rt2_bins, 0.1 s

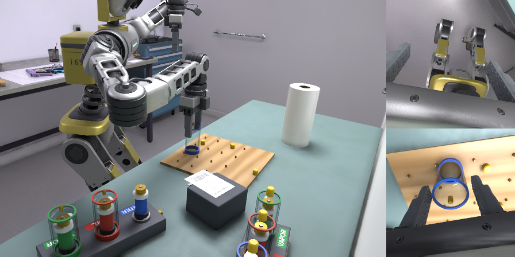R 332 -247 87, 0 0 -100, 44 90 0, 58. L 254 115 287, 0 0 -100, 0 -100 0, 110. Base. Camera 311 -1145 476, 2 92 -39, 100 0 5

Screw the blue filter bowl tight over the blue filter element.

0 128 128 128 128 128 128 163 128 128 128 128 128 128 0 128 128 128
